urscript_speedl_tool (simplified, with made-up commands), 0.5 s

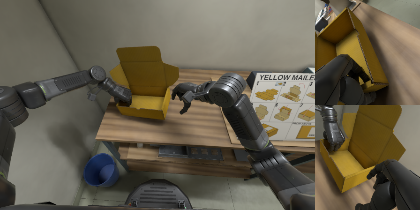R 83 422 336, -23 97 1, -38 -10 92, 40, tips 15 9 125, 15 84 126, 6 44 74, -10 40 66, -21 39 60. L -170 562 427, 0 100 2, -99 -1 13, 5, tips 13 -25 124, 18 -45 122, 7 -45 63, -10 -44 55, -22 -42 51. Base. Head 2 50. Camera 1404, 0 79 62, 100 0 0

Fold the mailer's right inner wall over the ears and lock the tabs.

right: speedl(in_tool([-0.001, 0.001, 0.000, 0.00, 0.00, 0.00]), a=5)
right: rq_move(150)
right: set_thumb([0.000, 0.000, 0.000])
right: set_index([0.000, 0.000, 0.000])
right: set_middle([0.000, 0.000, 0.000])
right: set_ring([0.000, 0.000, 0.000])
right: set_little([0.000, 0.000, 0.000])
left: speedl(in_tool([-0.002, -0.001, -0.011, -0.16, 0.01, -0.03]), a=5)
left: rq_move(255)
left: set_thumb([0.000, 0.000, 0.000])
left: set_index([0.000, 0.000, 0.000])
left: set_middle([0.000, 0.000, 0.000])
left: set_ring([0.000, 0.000, 0.000])
left: set_little([0.000, 0.000, 0.000])
set_base([0.000, 0.000, 0.000])
set_head([0.00, 0.00])
